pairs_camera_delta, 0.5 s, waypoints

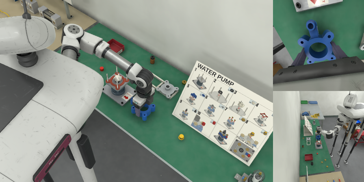R 34 85 1479, 0 62 78, 62 -61 49, 75. Base. Camera 1250, -1 -62 -78

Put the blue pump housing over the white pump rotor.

position x=-11 y=-53 z=-34 rotation rx=+0.2 ry=-20.9 rz=-26.4 grip=-4 | base forward=-1 left=+0 turn_left=+0.0
